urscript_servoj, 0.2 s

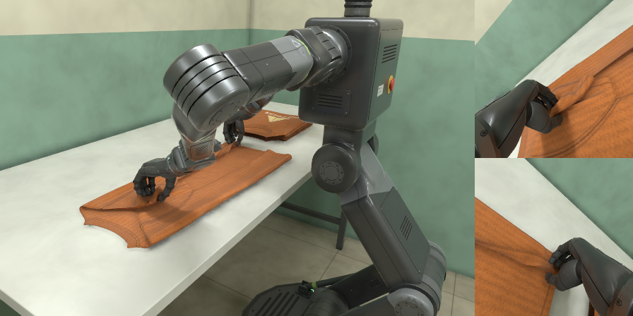R joints 81 39 -113 116 -152 68 -81, 433 -124 29, 0 0 -100, 100 0 0, 20, tips 15 29 125, 21 64 125, 4 64 125, -12 64 122, -28 66 109. L joints 45 89 -92 128 -18 -40 104, 351 361 35, 27 0 -96, -96 0 -27, 22, tips 15 -28 124, 21 -65 125, 4 -65 125, -13 -66 121, -28 -68 109. Torso joints 321. Base. Camera -286 961 481, 50 -78 -37, -83 -55 3
servoj([1.4162, 0.6733, -1.9796, 2.0242, -2.6454, 1.1930, -1.4142]) # right
rq_move(201) # right
set_thumb([0.015, 0.029, 0.125]) # right
set_index([0.021, 0.064, 0.125]) # right
set_middle([0.004, 0.064, 0.125]) # right
set_ring([-0.012, 0.064, 0.122]) # right
set_little([-0.028, 0.066, 0.109]) # right
servoj([0.7793, 1.5482, -1.6107, 2.2282, -0.3178, -0.7031, 1.8134]) # left
rq_move(196) # left
set_thumb([0.015, -0.028, 0.124]) # left
set_index([0.021, -0.065, 0.125]) # left
set_middle([0.004, -0.065, 0.125]) # left
set_ring([-0.013, -0.066, 0.121]) # left
set_little([-0.028, -0.068, 0.109]) # left
set_torso([0.321])
set_base([0.000, 0.000, 0.0000])

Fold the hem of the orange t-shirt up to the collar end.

rq_move(183) # right
set_thumb([0.015, 0.024, 0.125]) # right
set_index([0.021, 0.071, 0.125]) # right
set_middle([0.004, 0.070, 0.125]) # right
set_ring([-0.012, 0.071, 0.122]) # right
set_little([-0.028, 0.073, 0.109]) # right
servoj([0.7888, 1.5479, -1.6029, 2.2263, -0.2626, -0.6933, 1.7712]) # left
rq_move(177) # left
set_thumb([0.015, -0.022, 0.124]) # left
set_index([0.021, -0.071, 0.125]) # left
set_middle([0.004, -0.071, 0.125]) # left
set_ring([-0.013, -0.072, 0.121]) # left
set_little([-0.028, -0.075, 0.109]) # left
